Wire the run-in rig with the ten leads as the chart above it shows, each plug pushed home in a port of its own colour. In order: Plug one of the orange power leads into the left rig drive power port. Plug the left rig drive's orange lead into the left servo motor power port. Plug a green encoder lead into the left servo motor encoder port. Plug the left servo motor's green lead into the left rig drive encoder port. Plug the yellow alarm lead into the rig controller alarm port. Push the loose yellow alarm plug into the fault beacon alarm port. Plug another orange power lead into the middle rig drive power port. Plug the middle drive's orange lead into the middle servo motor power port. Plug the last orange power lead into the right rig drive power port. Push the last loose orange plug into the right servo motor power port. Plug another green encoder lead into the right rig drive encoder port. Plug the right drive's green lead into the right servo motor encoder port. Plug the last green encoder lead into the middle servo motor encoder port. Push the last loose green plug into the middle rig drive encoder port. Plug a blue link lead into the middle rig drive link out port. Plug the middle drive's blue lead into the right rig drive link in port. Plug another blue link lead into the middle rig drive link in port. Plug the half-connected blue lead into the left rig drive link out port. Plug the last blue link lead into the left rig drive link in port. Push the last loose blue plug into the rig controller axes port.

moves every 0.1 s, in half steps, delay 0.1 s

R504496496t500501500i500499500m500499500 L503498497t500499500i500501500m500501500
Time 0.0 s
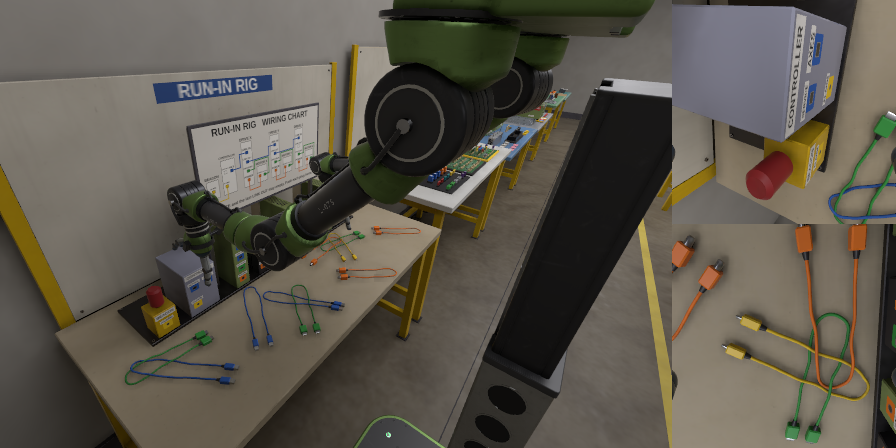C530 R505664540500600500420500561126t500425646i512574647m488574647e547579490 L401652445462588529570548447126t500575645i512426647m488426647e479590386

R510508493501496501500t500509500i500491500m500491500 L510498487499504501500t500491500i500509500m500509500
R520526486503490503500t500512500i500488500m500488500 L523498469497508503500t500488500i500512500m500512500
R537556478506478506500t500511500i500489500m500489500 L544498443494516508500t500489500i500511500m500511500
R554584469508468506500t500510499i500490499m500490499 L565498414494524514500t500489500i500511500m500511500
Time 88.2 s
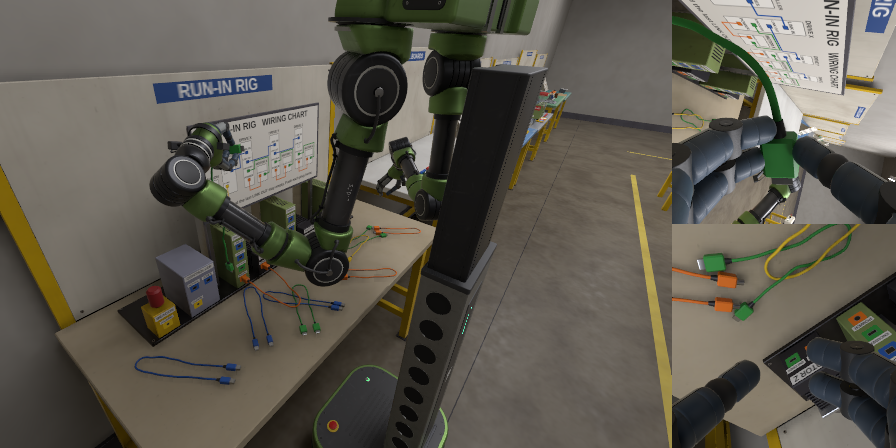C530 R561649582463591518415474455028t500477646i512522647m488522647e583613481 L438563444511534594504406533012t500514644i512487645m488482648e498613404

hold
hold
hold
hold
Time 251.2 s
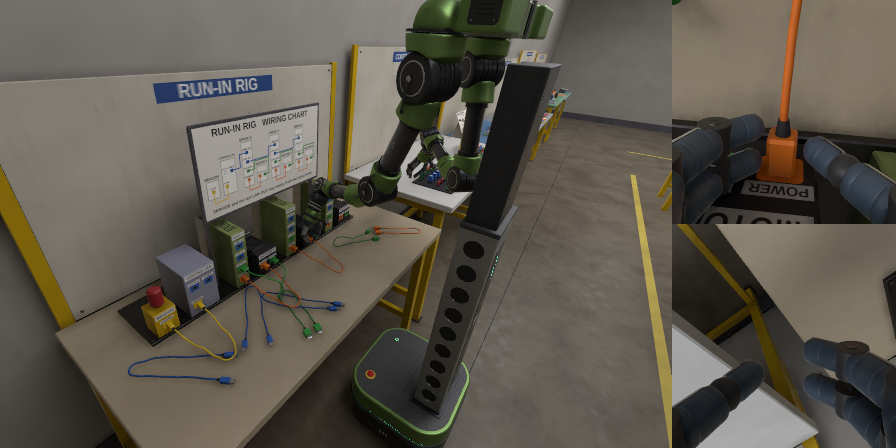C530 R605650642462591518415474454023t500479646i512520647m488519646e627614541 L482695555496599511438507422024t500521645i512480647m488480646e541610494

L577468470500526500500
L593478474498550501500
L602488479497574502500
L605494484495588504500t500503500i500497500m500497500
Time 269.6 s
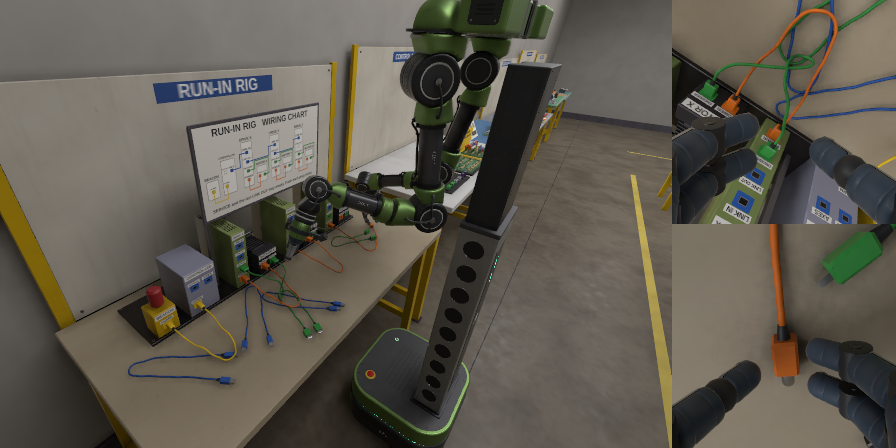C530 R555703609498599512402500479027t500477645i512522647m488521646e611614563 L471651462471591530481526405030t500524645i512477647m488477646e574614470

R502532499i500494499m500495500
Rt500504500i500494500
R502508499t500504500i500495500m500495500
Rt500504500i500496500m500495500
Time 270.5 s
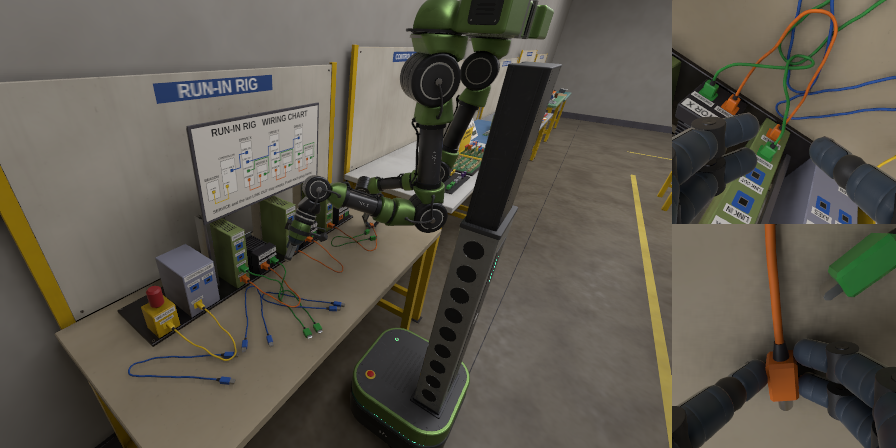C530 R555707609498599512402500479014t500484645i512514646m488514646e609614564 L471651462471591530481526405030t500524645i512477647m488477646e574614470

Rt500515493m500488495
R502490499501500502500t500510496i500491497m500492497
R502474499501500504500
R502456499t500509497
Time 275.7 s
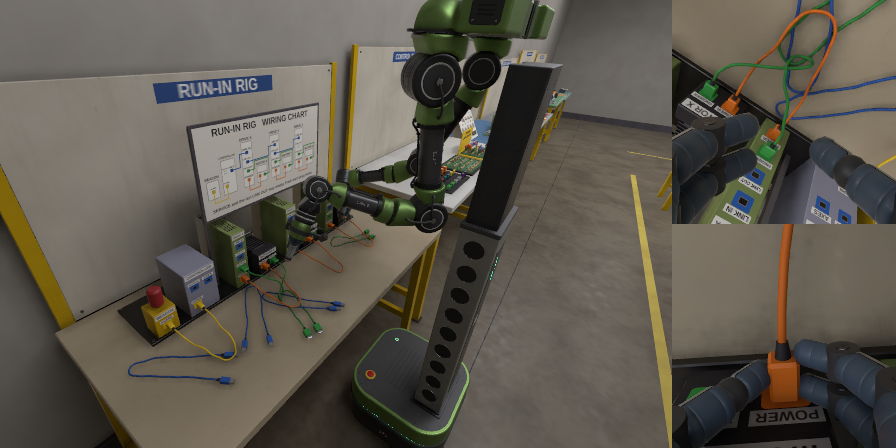C530 R520698609490599502444496417012t500485644i512514646m488514646e591609568 L471651462471591530481526405030t500524645i512477647m488477646e574614470

R506498495
hold
Rt500512495i500490496m500490496
Rt500511496i500491497m500491497
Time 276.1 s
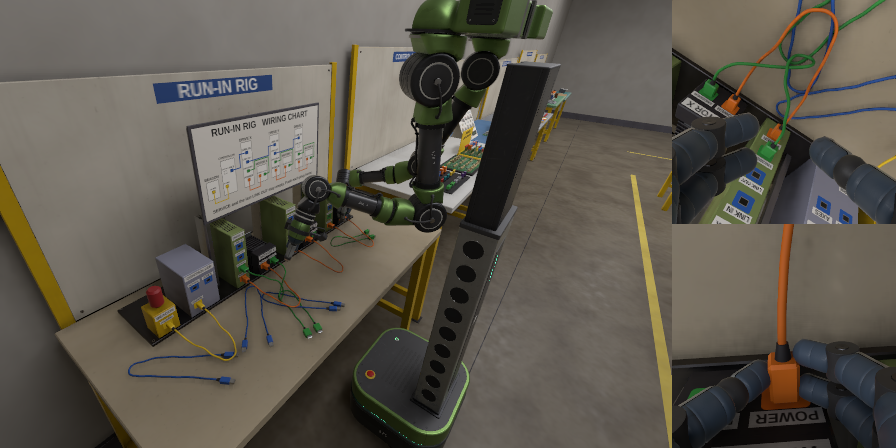C530 R520698609490599502444496417012t500485644i512514646m488514646e592609567 L471651462471591530481526405030t500524645i512477647m488477646e574614470

Rt500512495i500490496m500490496
Rt500514494i500488496m500489496
Rt500511496i500491497m500491497
R502498499t500504499i500497499m500497499
R500498500t500499500i500501500m500501500
Rt500498500i500502500m500502500
Rt500497500i500503500m500503500
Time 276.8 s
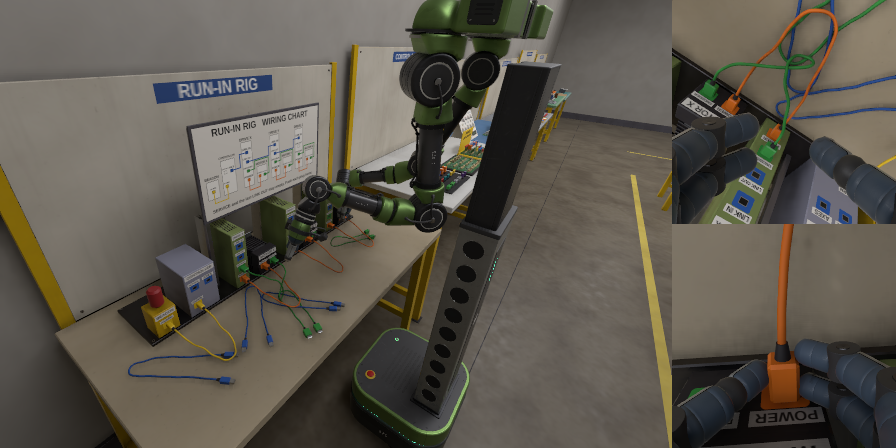C530 R520698609490599502444496417016t500483645i512516647m488516646e592609568 L471651462471591530481526405030t500524645i512477647m488477646e574614470

Rt500497500i500503500m500503500
Rm500503500
Ri500503500m500503500
R503498500t500499500
R504496499t500499500i500502500
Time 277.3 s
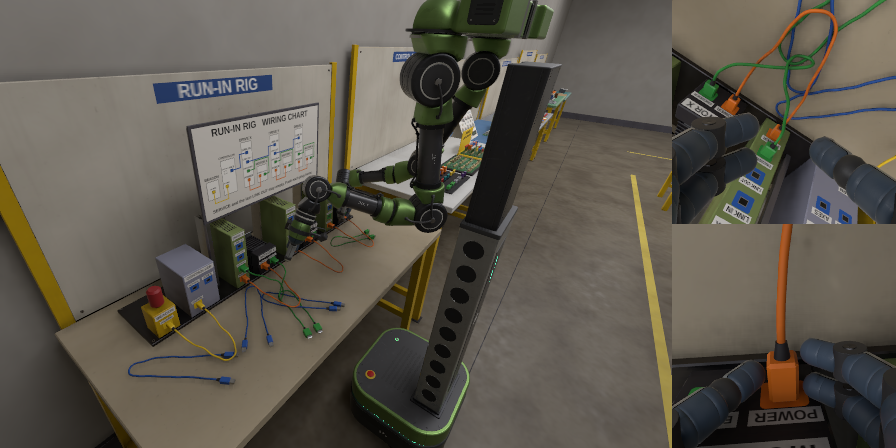C530 R519698609490599502444496417023t500480645i512520647m488520646e592609568 L471651462471591530481526405030t500524645i512477647m488477646e574614470

R511484494501500502500m500501500
R520470487502500506500
R535456474506500515500t500499500
R551448465511504524500
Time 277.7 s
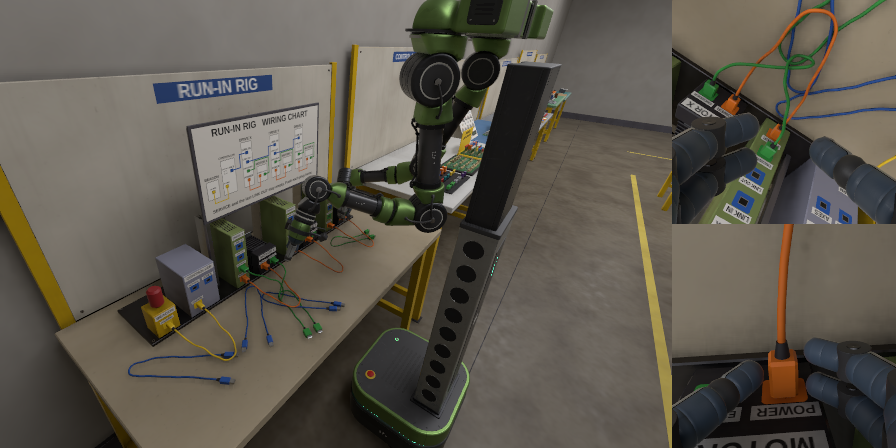C530 R521694607487599503444495417025t500479645i512521647m488520646e597611566 L471651462471591530481526405030t500524645i512477647m488477646e574614470

R554450462511528529500
R552456466508554531500
R545462469501576532500
R541466475494588532500t500497500i500503500m500503500
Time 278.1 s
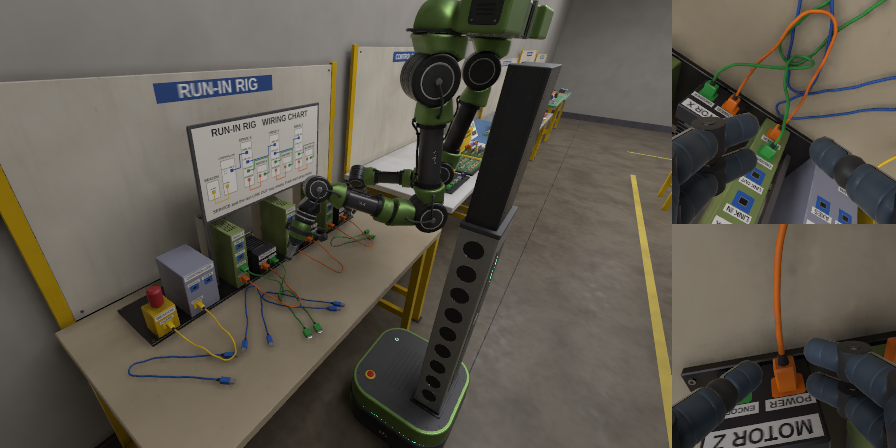C530 R529687602473595513429489430026t500478645i512521647m488520646e613615560 L471650462471591530481526405030t500524645i512477647m488477646e574614470

R539468476490592530500
R539470476486594528500
R544476472482594523500
R546482471480594520500
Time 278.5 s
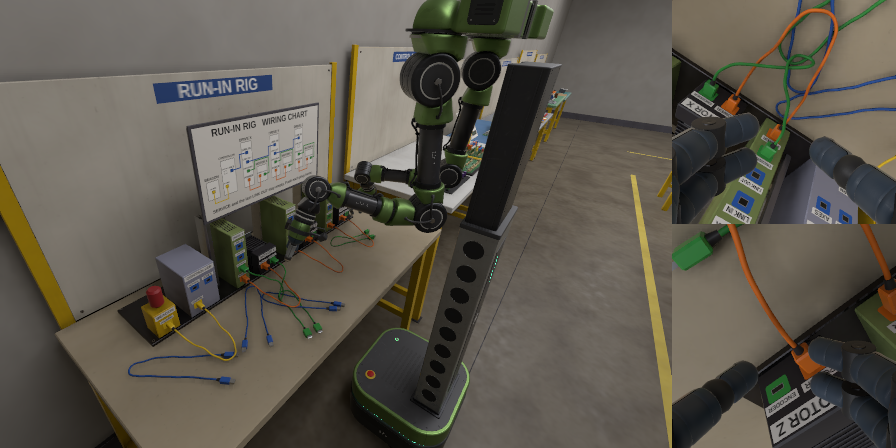C530 R535682598467592522407473474031t500475645i512523647m488523646e619615558 L471651462471591530481526405030t500524645i512477647m488477646e574614470

R546496471476594515500
R543508473475596513500
R539522476474596509500
R533534478476594505500
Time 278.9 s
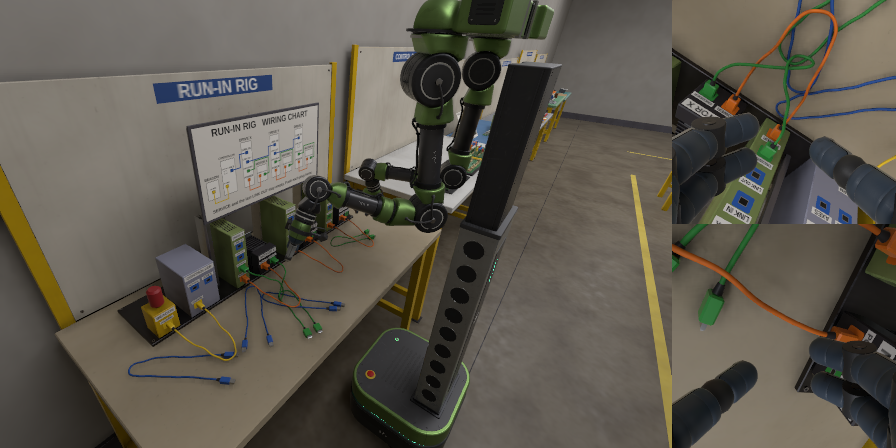C530 R541683594472592527410465526031t500475645i512523647m488523646e623615557 L471651462471591530481526405030t500524645i512477647m488477646e574614470

R530546480476582495500
R525558484479566485500
R519562489480544480500
R512560493483524478500
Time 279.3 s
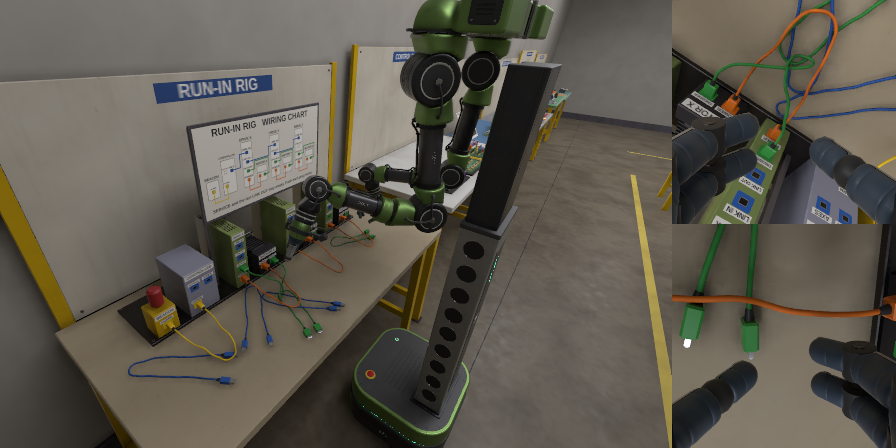C530 R546691592487596525426474562031t500475645i512523647m488523646e619615559 L471651462471591530481526405030t500524645i512477647m488477646e574614470

R508542497
R504522499493502490500
hold
hold
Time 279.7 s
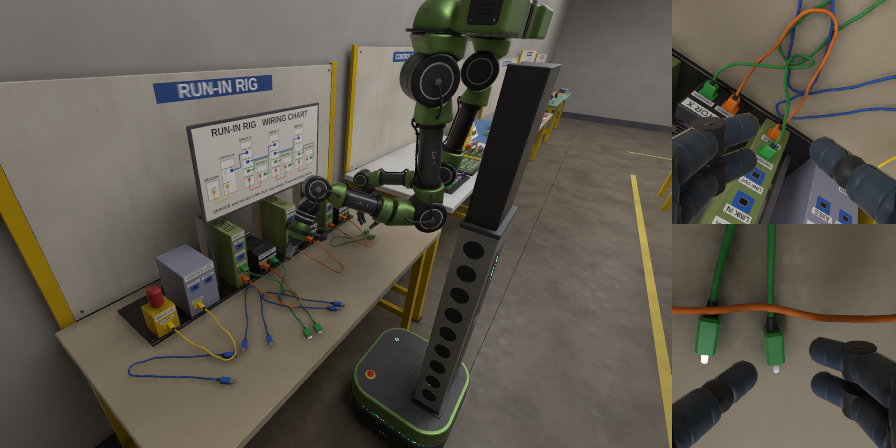C530 R546696591495598520427483566031t500475645i512523647m488523646e614615561 L471651462471591530481526405030t500524645i512477647m488477646e574614470

hold
hold
R497512500496504491500t500503500i500497500m500497500
R496524501490508480500t500502500m500498500
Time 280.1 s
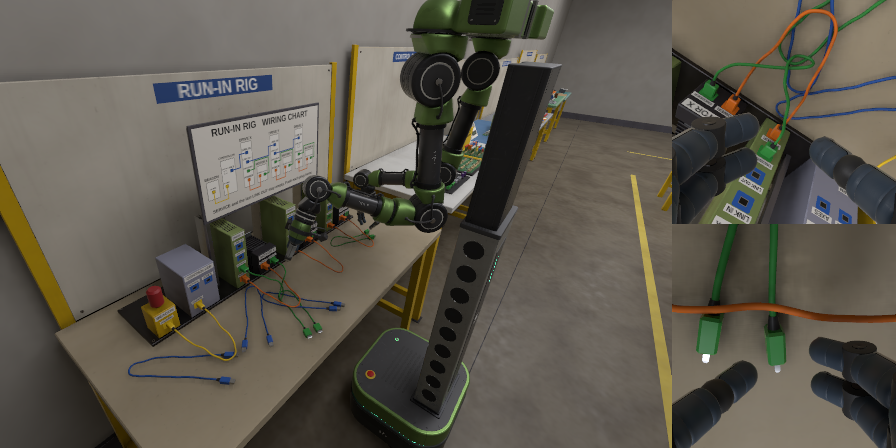C530 R546697591496598519427484567030t500476645i512523647m488523646e613615561 L471650462471591530481526405030t500524645i512477647m488477646e574614470

R492534503487510472500t500507498i500493498m500494498
R494538502488510474500t500501500i500498500m500499500
R496540501491506482500t500506499i500494499m500495499
R499538498t500500501i500498501m500499501
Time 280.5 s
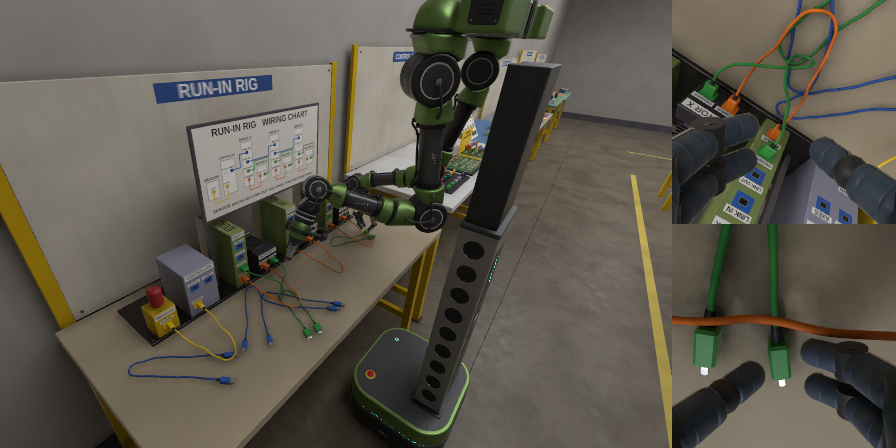C530 R545703591510599513429498571022t500480644i512518646m488519646e601612566 L471651462471591530481526405030t500524645i512477647m488477646e574614470

R502528499t500502501i500496500m500497501
R504518499t500502501i500496500m500497501
Rt500503500i500495500m500496500
Rt500504500i500496500m500495500
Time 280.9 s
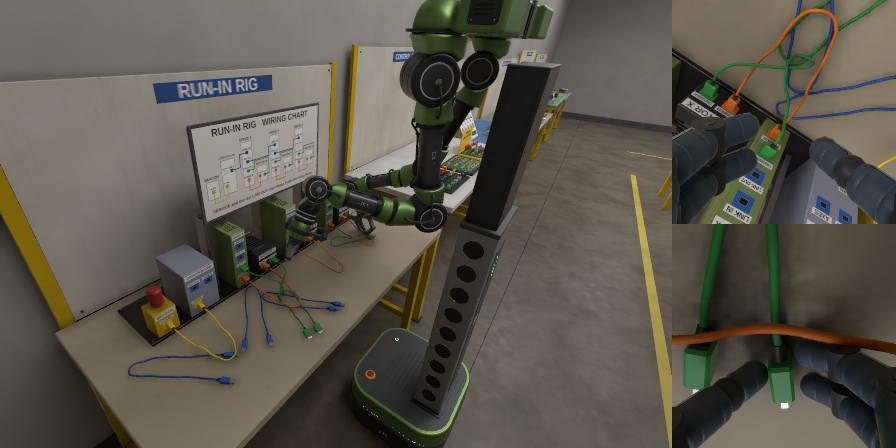C530 R546706591512599512430500571015t500483645i512513646m488516647e597611568 L471650462471591530481526405030t500524645i512477647m488477646e574614470

R500500500t500504500i500496500m500495500
Rt500499500i500501500m500495500
Rt500501500i500499500m500499500
Rt500508497i500494498m500494498
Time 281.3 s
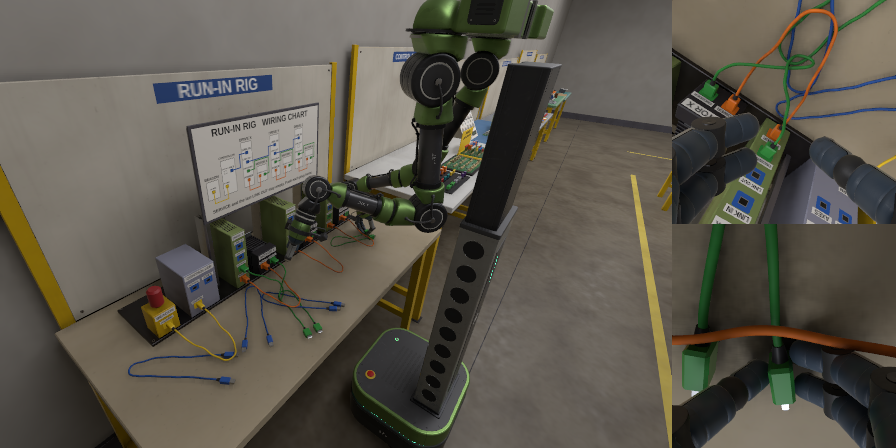C530 R545706591512599512430500571012t500483646i512512647m488512647e597611568 L471651462471591530481526405030t500524645i512477647m488477646e574614470

Rt500515494i500489496m500490495
Rt500518492i500486494m500487494
hold
hold
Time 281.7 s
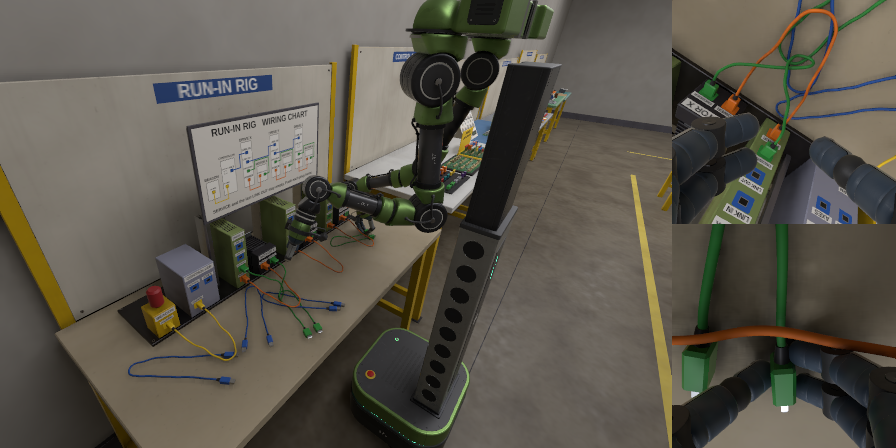C530 R545706591512599512430499571008t500486644i512511646m488511646e597611568 L471651462471591530481526405030t500524645i512477647m488477646e574614470

R509486506504500505500
R518474511508500511500
R531466515513492518500
R541464515517480522500
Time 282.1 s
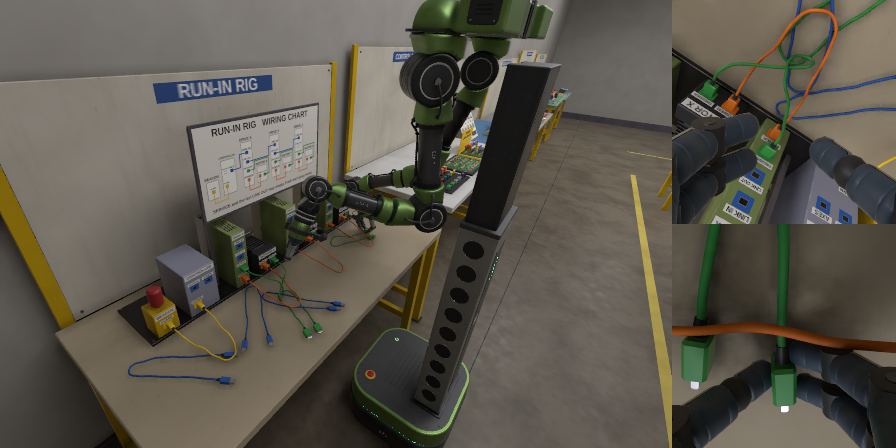C530 R547704593507599515429494571008t500486644i512511646m488511646e603613566 L471651462471591530481526405030t500524645i512477647m488477646e574614470

R551462512522466523500
R560460513523454525500
R565456514515442521500
R572454516506434515500
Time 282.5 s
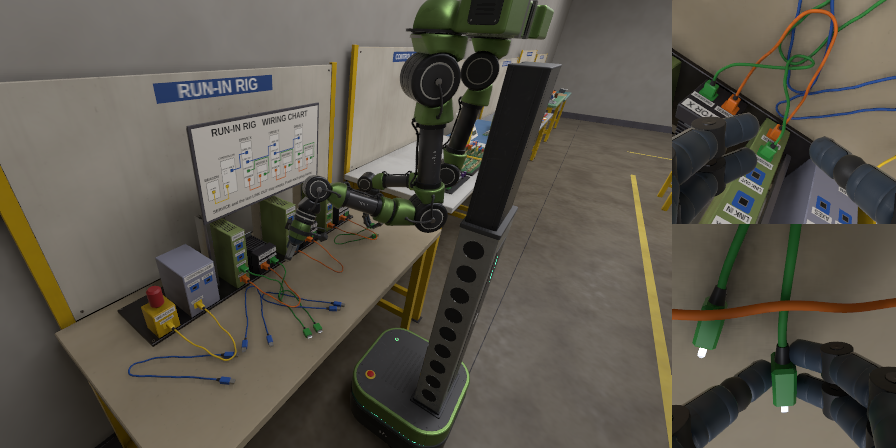C530 R555698595490596525418478553008t500487644i512511646m488511646e622615558 L471651462471591530481526405030t500524645i512477647m488477646e574614470

R574450520499432506500
R577450520498430497500
R576450518500432487500
R575452517505432479500
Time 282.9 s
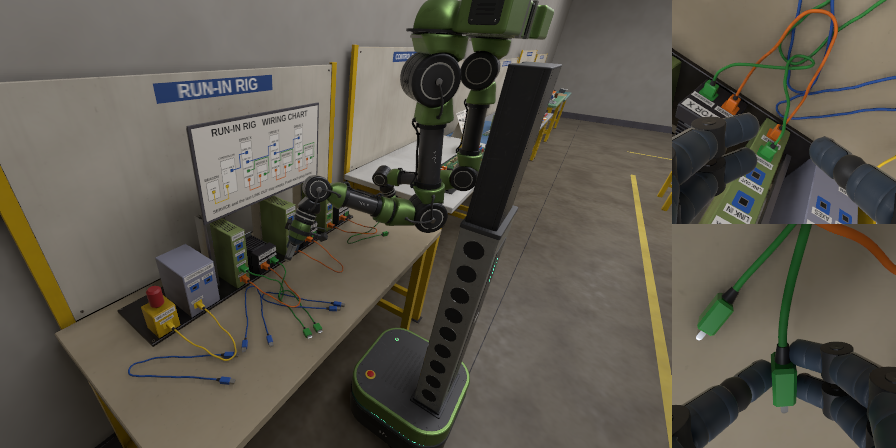C530 R566690598480596519405477519008t500487644i512511646m488511646e635615551 L471651462471591530481526405030t500524645i512477647m488477646e574614470

R569452516507432475500
R566454516507432472500
R562456516504432472500
R558464517501434472500
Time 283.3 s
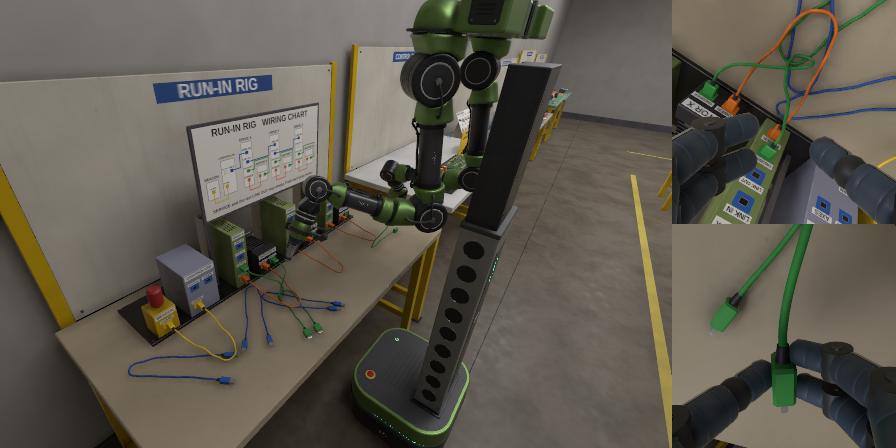C530 R576683601487598515402490483008t500487644i512511646m488511646e641613547 L471651462471591530481526405030t500524645i512477647m488477646e574614470

R535482524507438470500
R511504529514442465500
R481528529523448461500
R457544527531456455500
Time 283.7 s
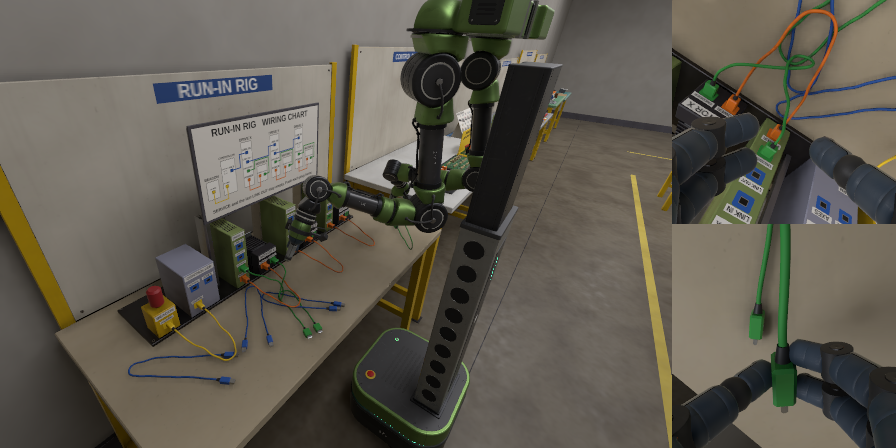C530 R580682605499598518413508452008t500487644i512511646m488511646e641614548 L471650462471591530481526405030t500524645i512477647m488477646e574614470

R441556521537460453500
R431562518541464452500
R429566515541468455500
R432564513541474457500
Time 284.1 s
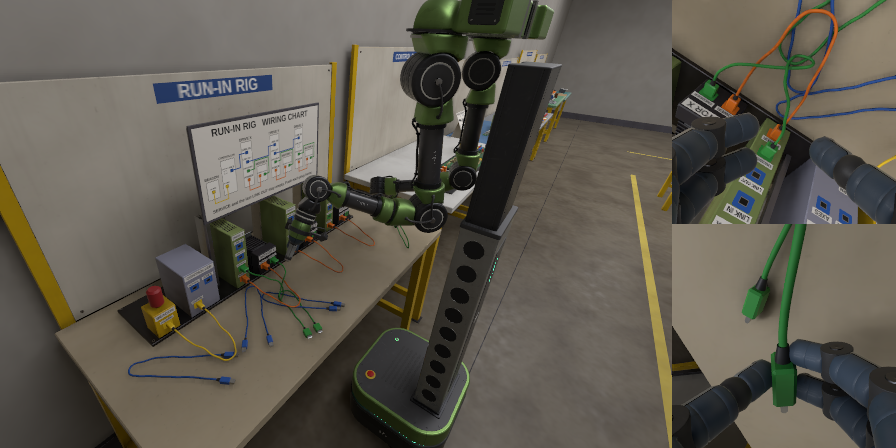C530 R571691609519590539430540441008t500487644i512511646m488511646e626615556 L471650462471591530481526405030t500524645i512477647m488477646e574614470

R446558508532480469500
R462550506520488480500
R480546503510492490500
R493542500t500511495i500490496m500490496
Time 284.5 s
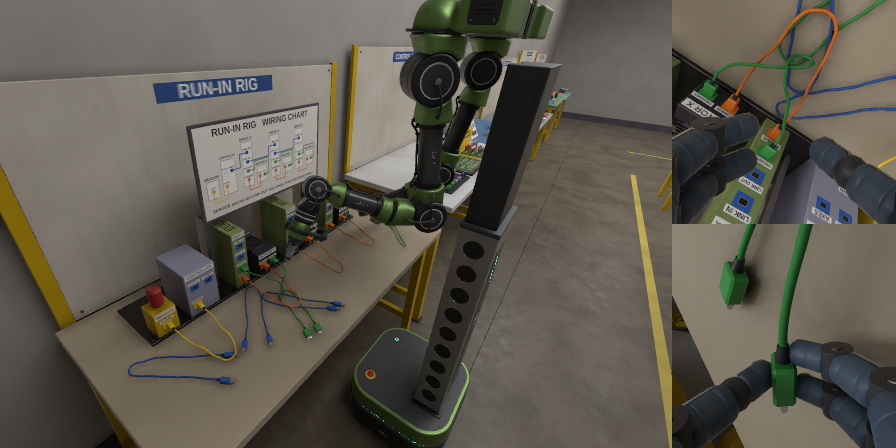C530 R563700610527580554442558442008t500487644i512511646m488511646e607614560 L471651462471591530481526405030t500524645i512477647m488477646e574614470

Rt500504499i500497499m500497499
Rt500499500i500501500m500501500
R502504499t500498500i500502500m500502500
Rt500497500i500503500m500503500
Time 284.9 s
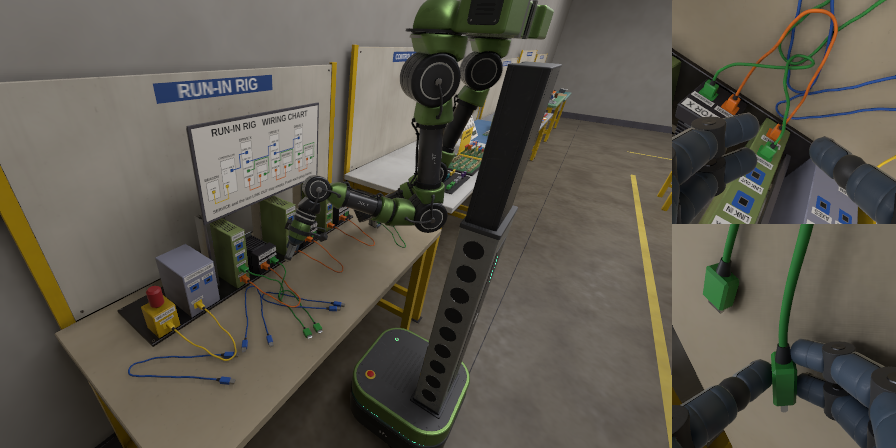C530 R563703610527579554443559442012t500485645i512513647m488513647e603613560 L471651462471591530481526405030t500524645i512477647m488477646e574614470

Rt500496500i500504500m500504500
Rt500491501i500510500m500509500
R503490500t500493501m500508500
R503482500498502501500i500506500
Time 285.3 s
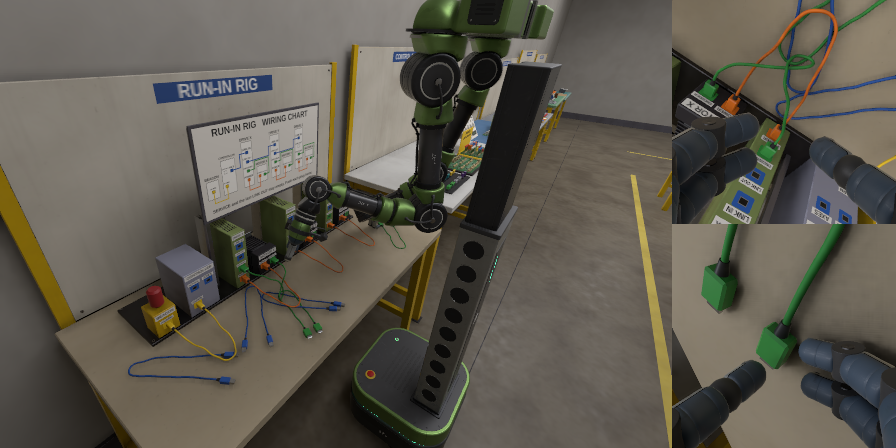C530 R563703610527580554443559442027t500477645i512521647m488520647e603613560 L471651462471591530481526405030t500524645i512477647m488477646e574614470

R503478500493502508500m500503500
R504478502485504514500
R504482502476506525500
R505484504468510531500
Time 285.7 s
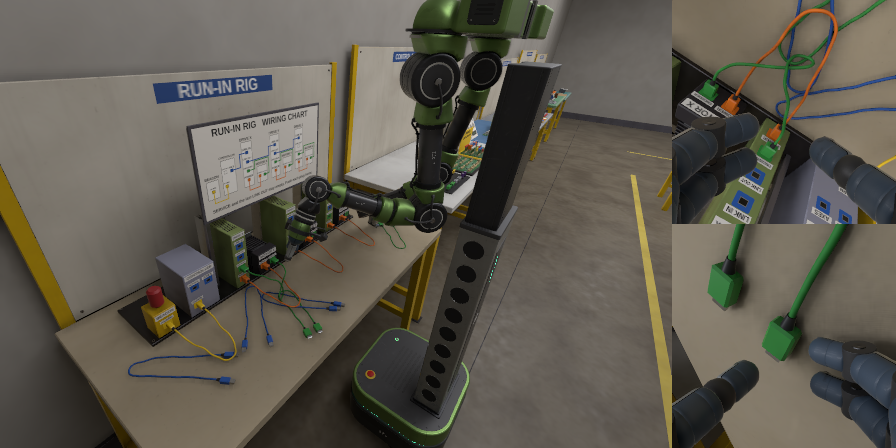C530 R563700610523584549439551440030t500476646i512523647m488523647e610614559 L471651462471591530481526405030t500524645i512477647m488477646e574614470

R505484504463510535500
R504484505460512537500
R504484505460512537500
R504484505460512537500
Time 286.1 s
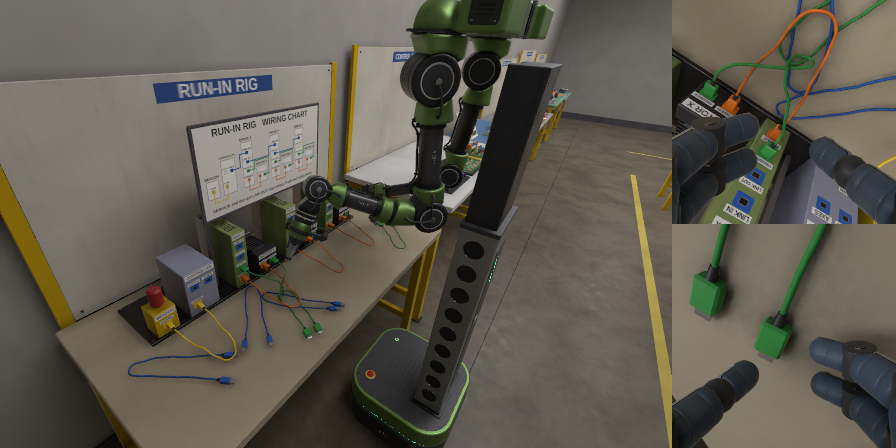C530 R563699611508595529427525436031t500476646i512523647m488523647e621615558 L471651462471591530481526405030t500524645i512477647m488477646e574614470

R504486505464510532500
R505488504469508528500
R504492502479506518500
hold
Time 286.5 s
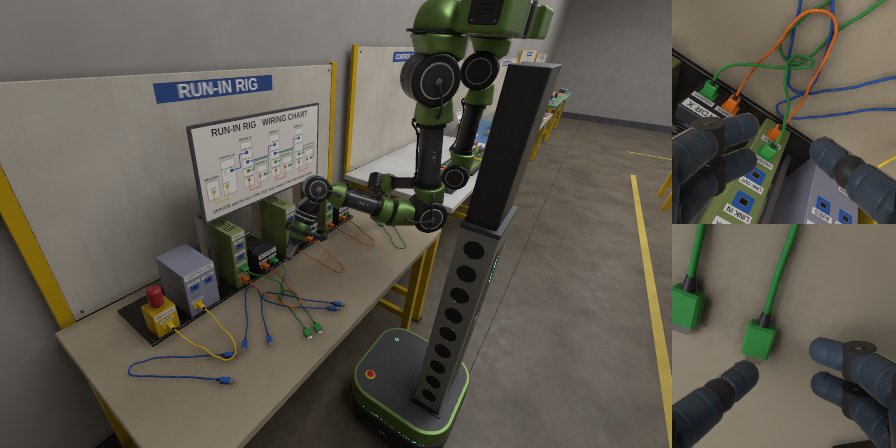C530 R563697611494599511422502437031t500476646i512523647m488523647e626615556 L471651462471591530481526405030t500524645i512477647m488477646e574614470

hold
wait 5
R504500499
hold
hold
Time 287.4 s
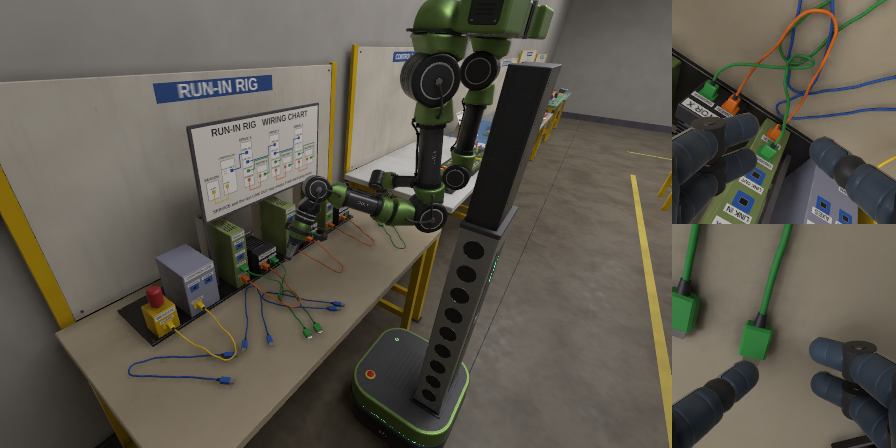C530 R563697611492599509422500438031t500476646i512523647m488523647e626615556 L471651462471591530481526405030t500524645i512477647m488477646e574614470

R508500501500514500500
R514500505500528500500
R520500510500544500500
R523502511500552500500
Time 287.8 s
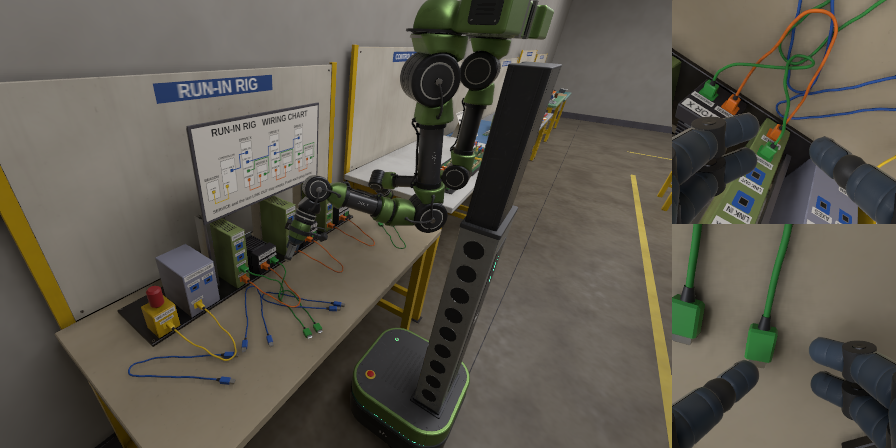C530 R565697612494599510415500447031t500476646i512523647m488523647e625615556 L471651462471591530481526405030t500524645i512477647m488477646e574614470

R523508511500548500500
R519518509502540499500
R514532505502526499500
R507540502
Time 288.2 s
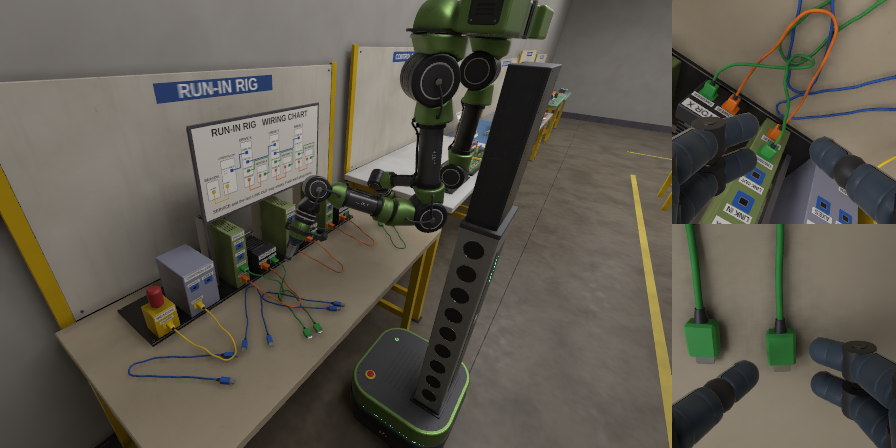C530 R568699613496599512405500468031t500476646i512523647m488523647e622615558 L471651462471591530481526405030t500524645i512477647m488477646e574614470

R503544500
R502542499t500504500i500495500m500495500
R502532499t500505500
R502520499t500505500i500494500m500495500
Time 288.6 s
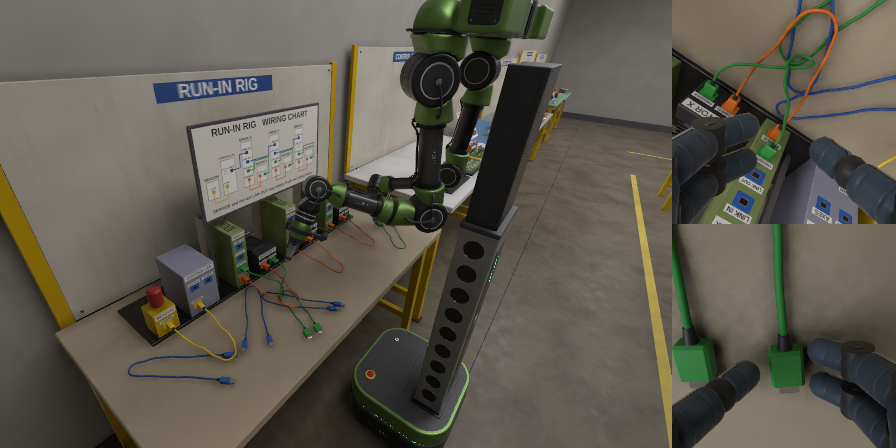C530 R568706613497599512404501471025t500479646i512520647m488520647e620615560 L471651462471591530481526405030t500524645i512477647m488477646e574614470

Rt500505500i500494500m500494500
Rt500505500i500495500m500494500
Rt500501500i500498500m500499500
Rt500507497i500495498m500495498
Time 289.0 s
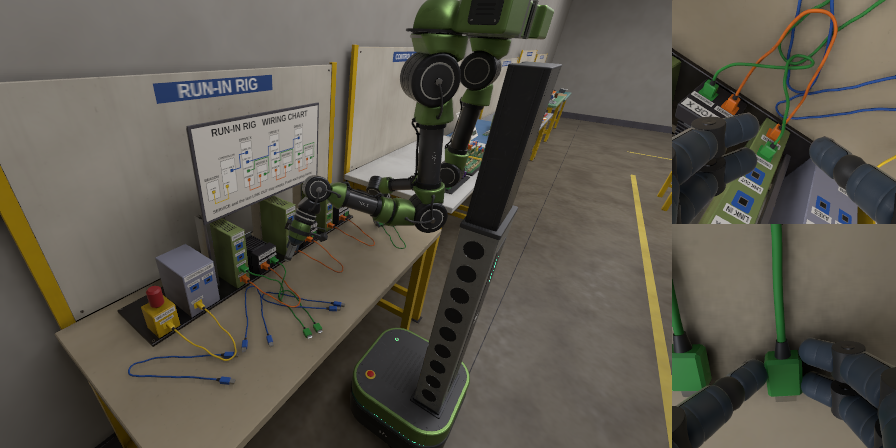C530 R568707613496599512404500471019t500481646i512518647m488517648e619615560 L471651462471591530481526405030t500524645i512477647m488477646e574614470

R504504499500500500500t500513494i500490496m500490496
Rt500518492i500487495m500486494
hold
R504498499i500487496
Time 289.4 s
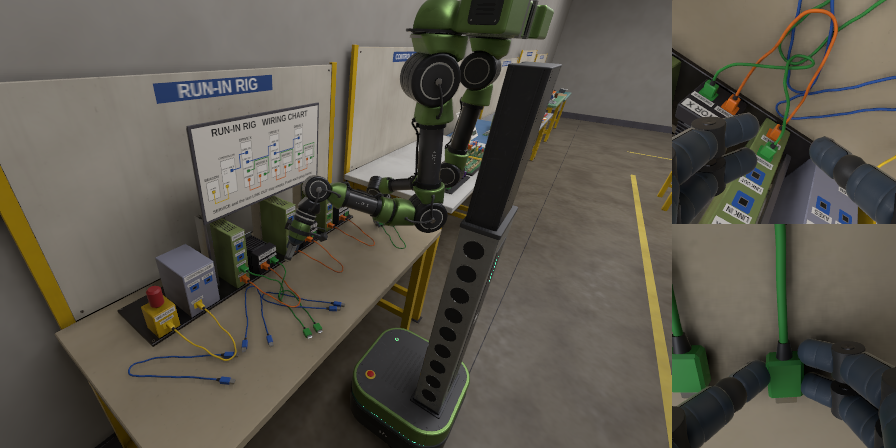C530 R568707613496599512404500471016t500484645i512517646m488517647e619615560 L471651462471591530481526405030t500524645i512477647m488477646e574614470

R503484498t500515494
R500466497
R491452492t500513495i500489496m500488495
R484444485500498500500t500510496i500491497m500490496
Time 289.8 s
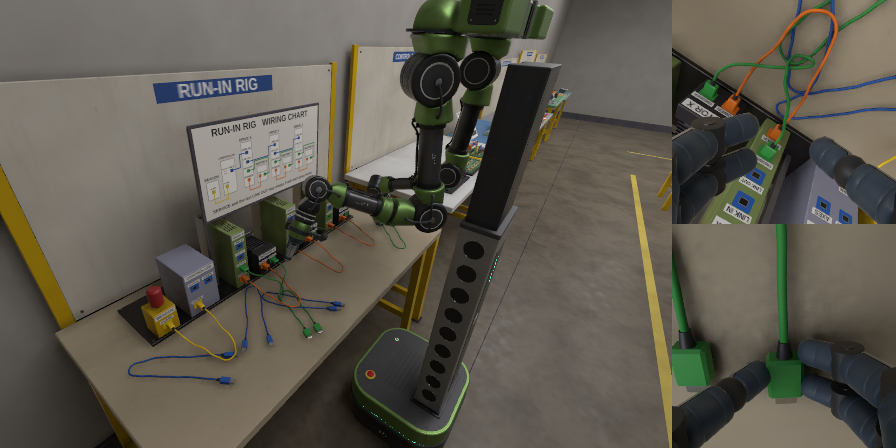C530 R568703613496599512404500471016t500484645i512517646m488517647e621615559 L471651462471591530481526405030t500524645i512477647m488477646e574614470

R471442471500490500500
R456440458498480501500
R437440435497468500500m500490497
R420444415497460500500t500512496i500490497
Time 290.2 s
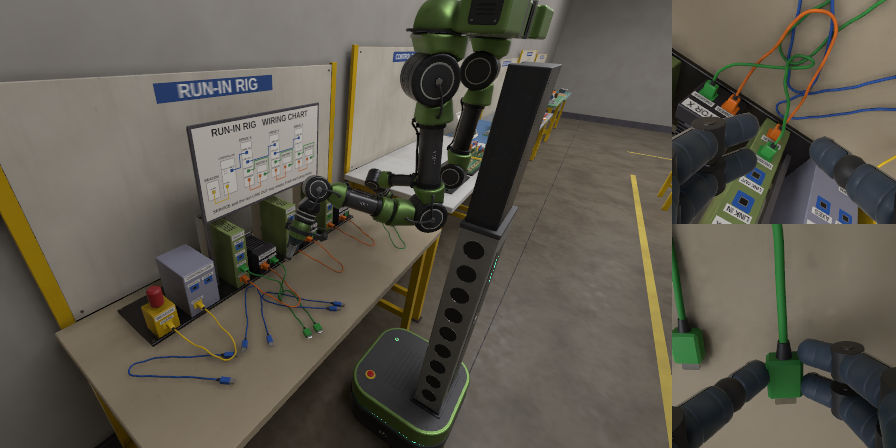C530 R561694607495599511407500463017t500483645i512517646m488517646e622615558 L471651462471591530481526405030t500524645i512477647m488477646e574614470

R410456395498452501500t500513495i500489496m500488496
R404468384498450501500t500515494i500487495m500487495
R399476383498448501500t500516494m500486495
R389480393498448501500
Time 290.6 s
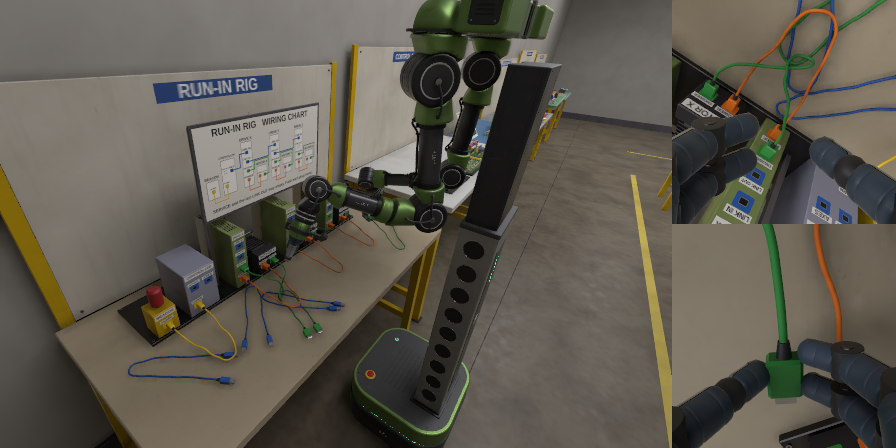C530 R547688591493599510420500440016t500483645i512517646m488516647e619615558 L471651462471591530481526405030t500524645i512477647m488477646e574614470

R375478416500448503500
R364478441500450503500
R362482475500460503500
R371490501498472501500t500513495i500489496m500488495
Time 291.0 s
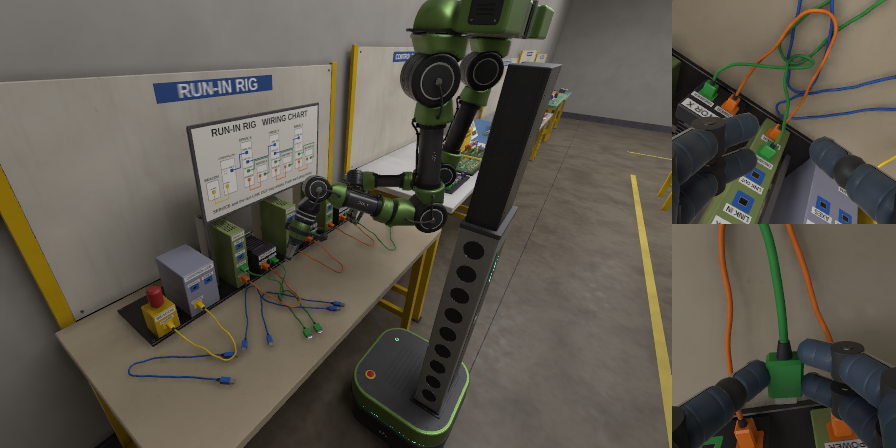C530 R526685580490599507438500421016t500484645i512517646m488516647e606614558 L471651462471591530481526405030t500524645i512477647m488477646e574614470

R397498522t500514494i500487495m500487495
R426502528t500515494m500486495
R458502524
hold
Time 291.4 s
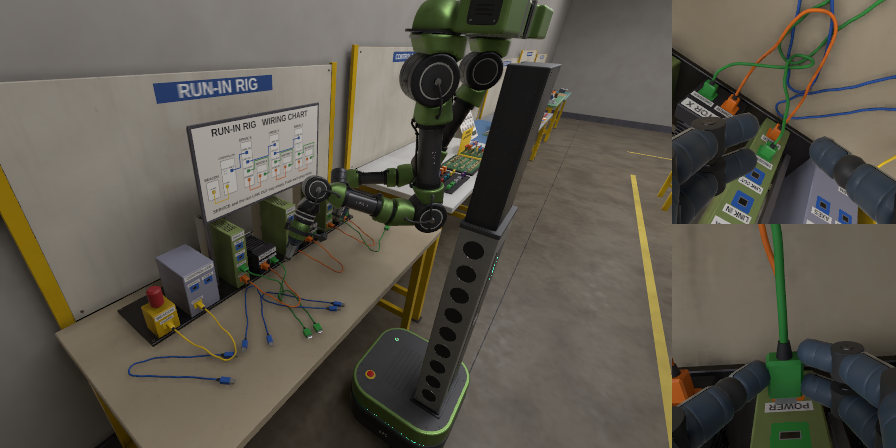C530 R512685583490599506444499417016t500484645i512517646m488516647e592610559 L471651462471591530481526405030t500524645i512477647m488477646e574614470

Rt500510497i500491497m500490497
R501498502
Rm500490496
Rt500511496
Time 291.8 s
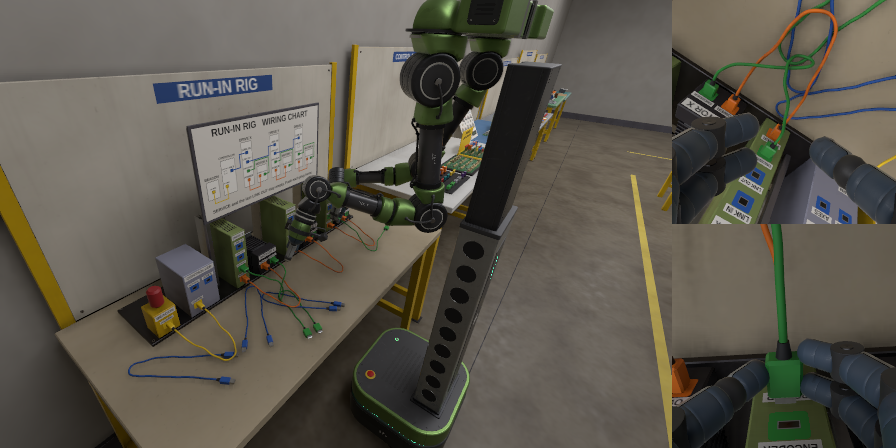C530 R511685584489599506444499417017t500483645i512517646m488516647e591609559 L471651462471591530481526405030t500524645i512477647m488477646e574614470

hold
hold
R496498505498498501500
R492496509497496500500
R484496512
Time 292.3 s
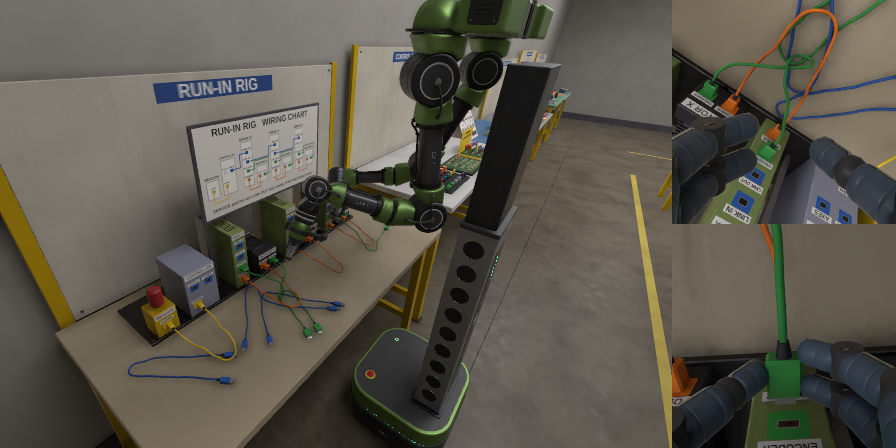C530 R511685584489599506444499417017t500483645i512517646m488516646e590609560 L471651462471591530481526405030t500524645i512477647m488477646e574614470

R482498513499496498500
R484498512499498498500
R487500512
R488498511
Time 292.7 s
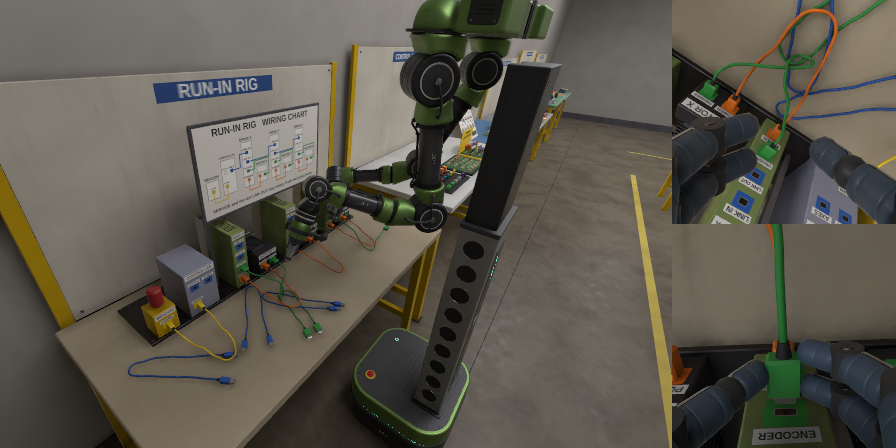C530 R508685586490599505445498416017t500483645i512517646m488516646e587608561 L471651462471591530481526405030t500524645i512477647m488477646e574614470

R490498510
R490498510
R487498510
Rt500512495i500490496m500489496
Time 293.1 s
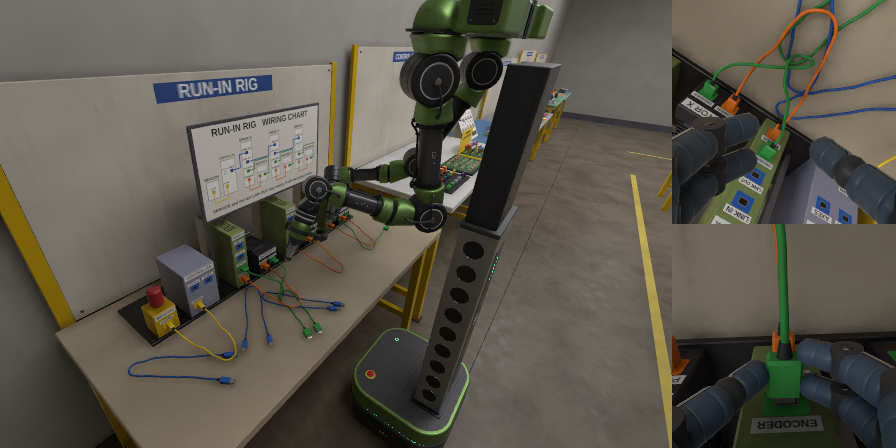C530 R506685588491599504445498416016t500483645i512516646m488516646e584607561 L471651462471591530481526405030t500524645i512477647m488477646e574614470

Rt500514495i500488496m500488496
Rt500515494i500487495m500487495
R496498505
hold
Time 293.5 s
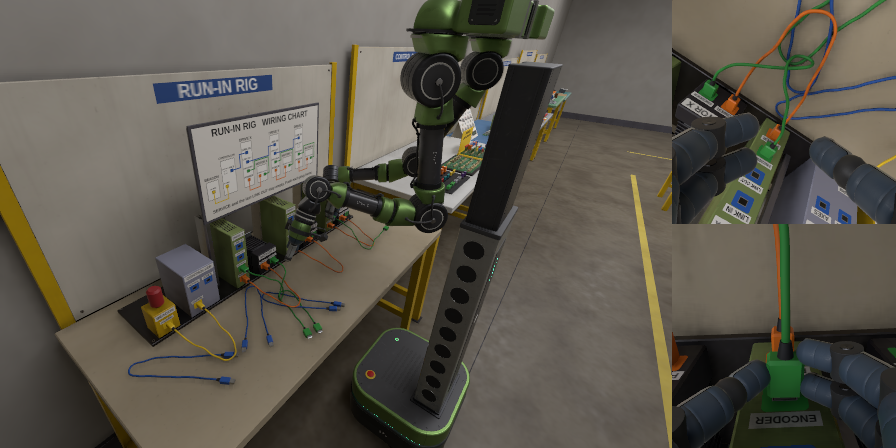C530 R506685588491599504446498416016t500484645i512516646m488516646e583606561 L471651462471591530481526405030t500524645i512477647m488477646e574614470

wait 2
R496498508
R493500510
R488498514
R485498516
R483498518
